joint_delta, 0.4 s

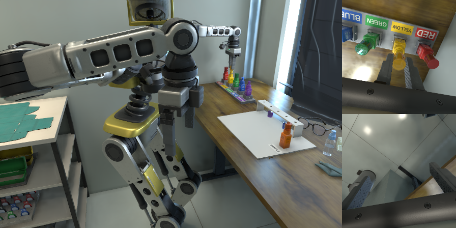R joints 33 101 -15 128 -71 99 -146, 282 -370 287, 0 0 -100, 0 100 0, 110. L joints 100 102 -105 59 91 -84 -7, 203 728 141, 0 0 -100, -59 81 0, 22. Torso joints 386. Base. Camera 451 -810 569, -36 82 -44, 92 38 -3

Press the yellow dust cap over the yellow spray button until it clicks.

L489491452490536548496478 B500500500
